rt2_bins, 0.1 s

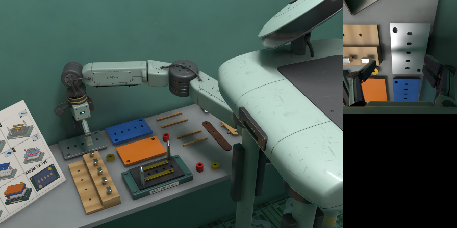R 656 503 848, -2 -1 -100, 99 13 -2, 109. Base. Camera -632 519 1774, 80 -21 -57, -29 -96 -5

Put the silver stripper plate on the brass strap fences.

0 131 130 121 128 128 128 24 128 128 128
